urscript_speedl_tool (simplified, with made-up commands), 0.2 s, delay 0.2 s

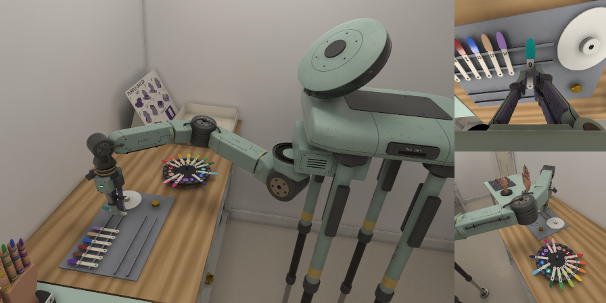R -333 779 909, 12 99 -3, 29 0 96, 11. Base. Camera 853, 3 50 87, 100 -7 0

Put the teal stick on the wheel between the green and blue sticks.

speedl(in_tool([-0.015, 0.272, -0.013, 0.20, 0.02, 1.61]), a=5)
rq_move(237)
set_base([0.000, 0.000, 0.00])
